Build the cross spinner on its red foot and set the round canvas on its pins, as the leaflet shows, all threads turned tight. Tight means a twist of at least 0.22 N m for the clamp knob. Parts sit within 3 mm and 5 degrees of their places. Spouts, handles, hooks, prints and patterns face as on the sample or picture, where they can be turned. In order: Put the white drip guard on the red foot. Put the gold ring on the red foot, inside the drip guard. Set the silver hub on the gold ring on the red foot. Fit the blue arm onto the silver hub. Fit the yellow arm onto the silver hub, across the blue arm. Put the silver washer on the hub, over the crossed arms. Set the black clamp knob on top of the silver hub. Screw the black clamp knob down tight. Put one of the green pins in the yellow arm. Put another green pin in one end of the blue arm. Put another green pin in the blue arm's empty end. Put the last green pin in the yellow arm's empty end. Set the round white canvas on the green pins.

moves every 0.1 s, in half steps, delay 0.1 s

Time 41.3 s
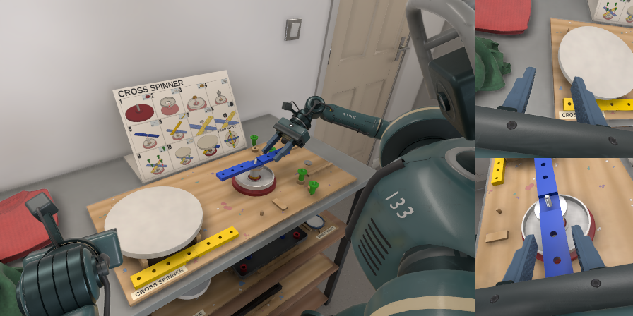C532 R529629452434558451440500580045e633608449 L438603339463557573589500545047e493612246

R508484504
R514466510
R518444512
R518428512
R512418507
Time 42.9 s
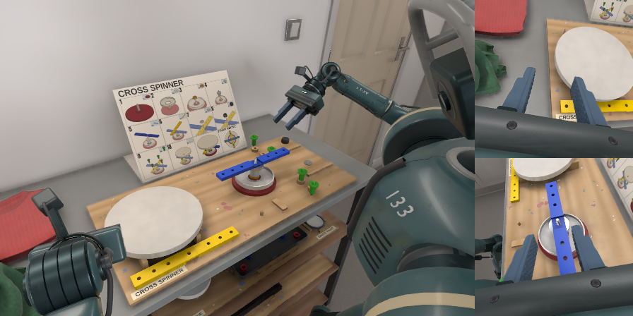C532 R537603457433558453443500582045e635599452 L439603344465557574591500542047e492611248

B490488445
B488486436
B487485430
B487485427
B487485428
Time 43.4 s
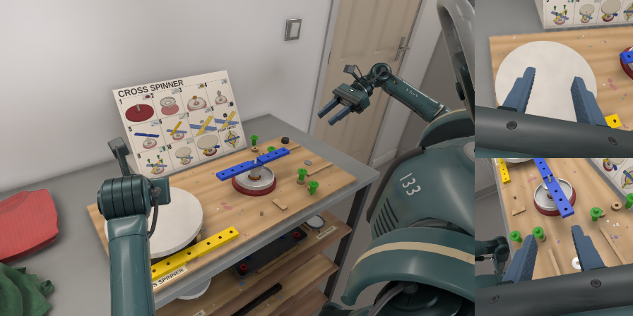C532 R576603469424557469462500593045e667599443 L455603381483557580598500521047e485612273

B488486432
B489487439
B491489448
B493492461
B496495475
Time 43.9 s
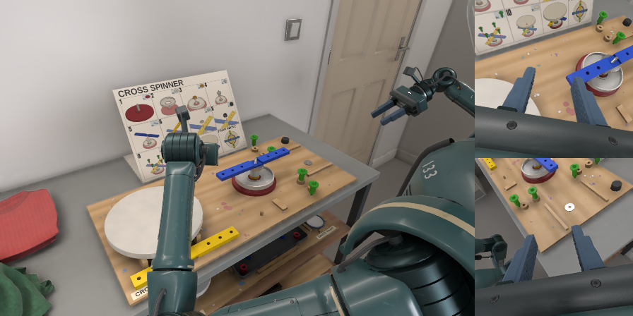C532 R617603471419557488485500599045e702599424 L479603414502557582600500498047e484611303

hold
hold
hold
hold
hold
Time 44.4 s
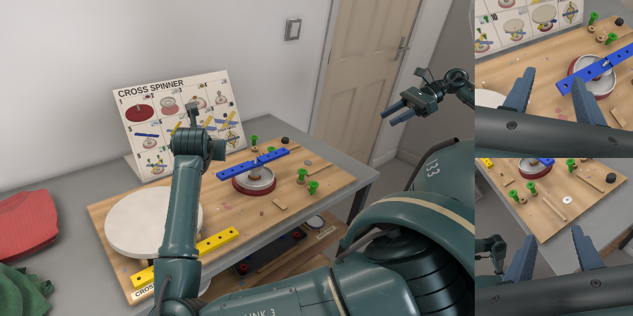C532 R622603471419557490487500599045e707599420 L482603417504557582600500495047e484611308

hold
hold
R482504488499496503503 L491504487500496500500
R462508472498490508500 L480510467500492500500
R440510454496484515500 L469516446500486500500
R425514442495482521500 L460520433500482500500
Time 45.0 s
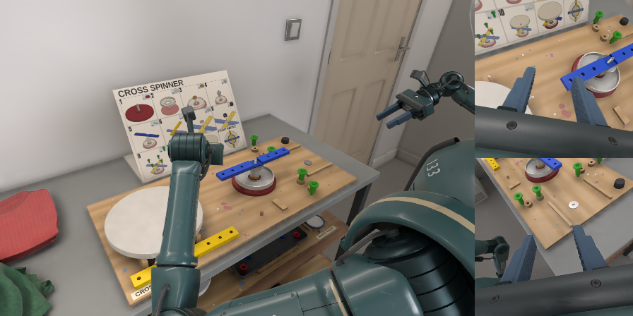C532 R616604467417554485483500598048e707599421 L480605412501557582600500499047e485611304

R417514438494478523500 L453522423500480500500
R419512437492476527500 L450524418500478500500
R423512439490474528500 L449526416500478500500
R425512442489476527500 L451526417499478498500
R430510446490478524500 L458522430499480498500
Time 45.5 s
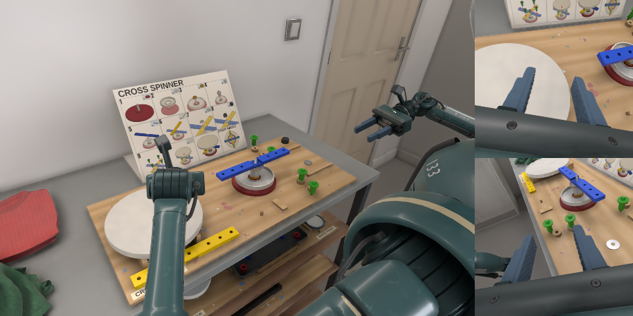C532 R594608451413532464462500592048e702604425 L467611391485557581598500519047e488604279

R435510450490480521500 L467518443500484500500e522464447
R435512450489480519500 L473516453500488500500e527516468
R425514442489478519500 L477514458498490501500
R417514438488478518500 L483510471497492499500
R416516436488480515500 L491506487
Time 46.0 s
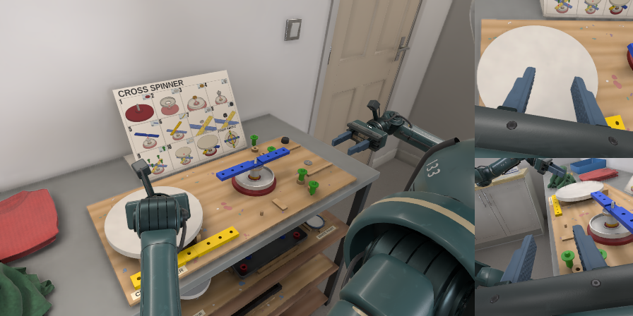C532 R575611436418511444444500583048e684622429 L459615378475557578595500531047e494600265

R416518436491482511500 L498502497
R414520437496486508500
R415520439499490503500
R415522439502494496500
R414526440508496490500
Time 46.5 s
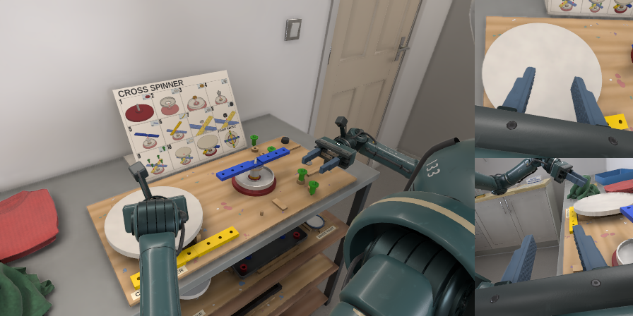C532 R551616418426502433433500574048e661634429 L458615377474558577595500532047e495601265

R412528441511500488500
R410528442514504486500
R412528441517506482500
R413528443519508478500
R413530445520510477500
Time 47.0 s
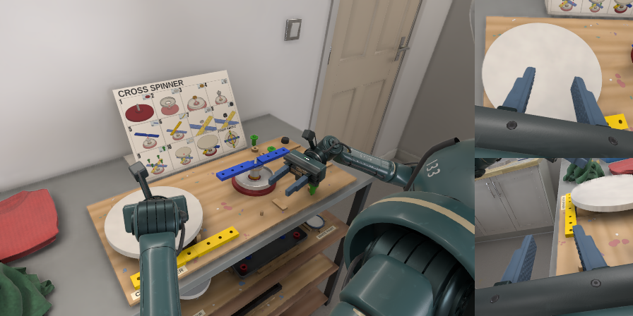C532 R527624402427520434433500574048e641633431 L458615377474558577595500532047e495601265

R413530445522510476500
R413532445521510474500e403466493
R414530447521510474500e400466480
R418528449518510476500
R428524457515508480500
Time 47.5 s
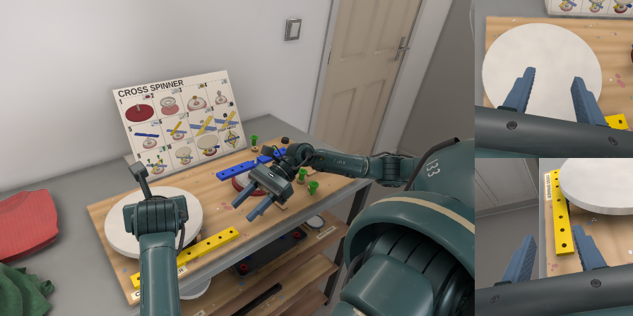C532 R503632387431547446438500579048e616625431 L458615377474558577595500532047e495601265

R447518468510506486500
R469512482506504491500
R487506495 L500500500
hold
hold
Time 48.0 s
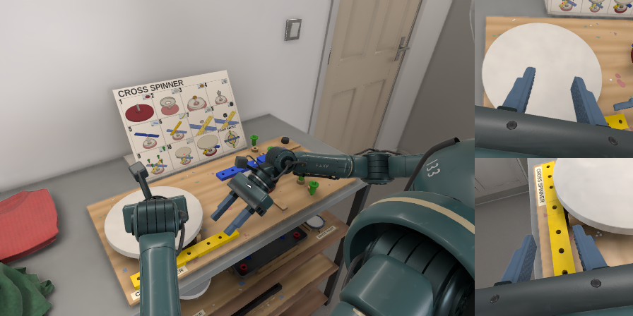C532 R493635381434557451441500581048e601618425 L458615377474558577595500532047e495601265

R493512497
R484528491500502500500
R479542487
R478546486
R481540489
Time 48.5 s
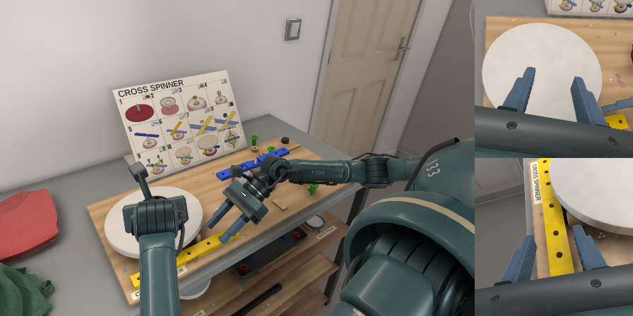C532 R490642379434557452441500581048e599620422 L458615377474558577595500532047e495601265

R486528490
R494514494
hold
R500500500
R500500500500500500460
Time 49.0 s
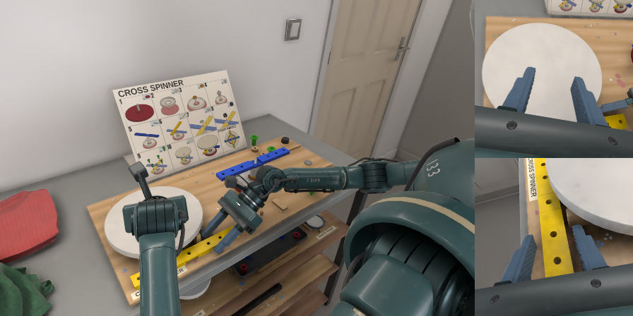C532 R487647377434557452441500581048e597621418 L458615377474558577595500532047e495601265

R500500500500500500460
R500500500500500500460
R500500500500500500467
hold
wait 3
R502498484
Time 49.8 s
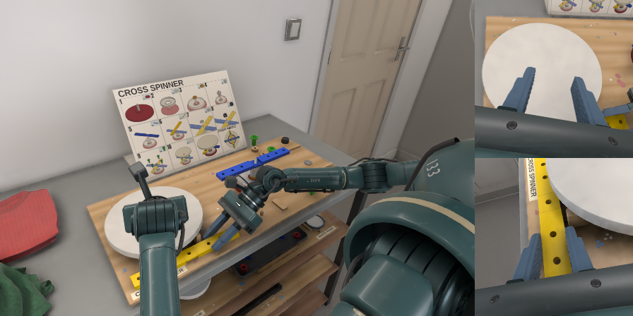C532 R487647377434557452441500581030e597621418 L458615377474558577595500532047e495601265

R503494469
R503480472
R502462489
R502438499498502501500
R502424499
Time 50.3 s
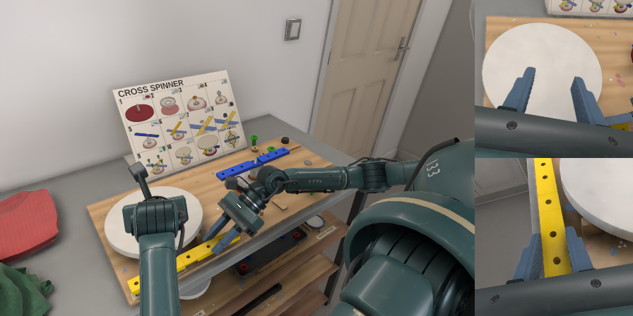C532 R488643372434558452441500581030e596620418 L458615377474558577595500532047e495601265

R502416496
R502422496
R502440496
R501460497
R499480498
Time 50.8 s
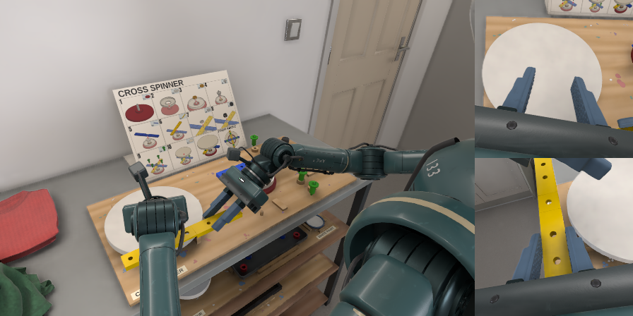C532 R488623372433557453442500582030e593612422 L458615377474558577595500532047e495601265

hold
R500500500
hold
R500500500501502502500
R501500502
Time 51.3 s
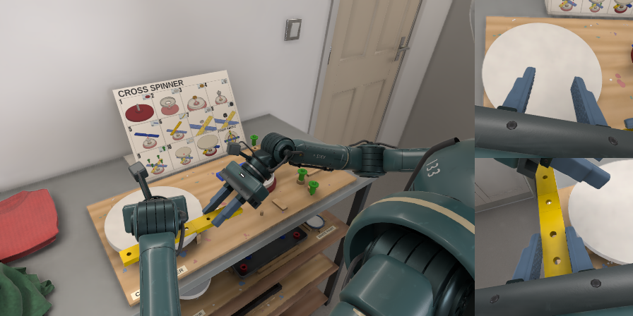C532 R488621372433557453443500582030e593611422 L458615377474558577595500532047e495601265

R504498502500504500500
R507496507500506500500
R509494511500510500500e509490518
R513492513500512500500e513482527
R516490516500516500500e516478530
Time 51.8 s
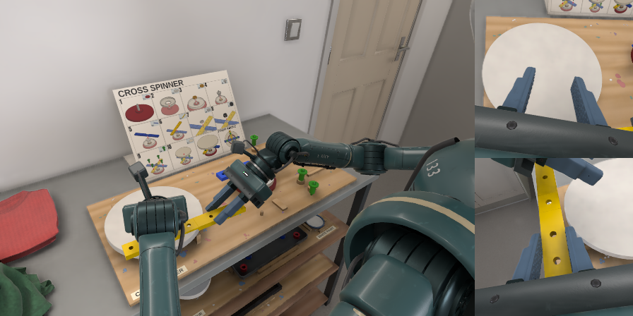C532 R490620373430557457448500585030e594610424 L458615377474558577595500532047e495601265

R517492522500520500500e518476534
R518492527498522501500e518472534
R518490531498524501500e521468534
R521490534500528500500e521460534
R521490539500532500500e516454530
